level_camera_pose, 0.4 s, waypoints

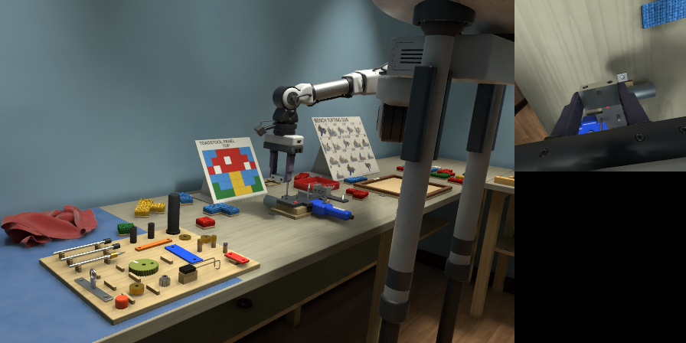R 87 258 1213, 0 100 0, -73 0 69, 47. Base. Camera 397, 1 20 98, 100 -7 0
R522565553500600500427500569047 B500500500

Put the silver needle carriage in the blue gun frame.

R545562584500600500427500568037
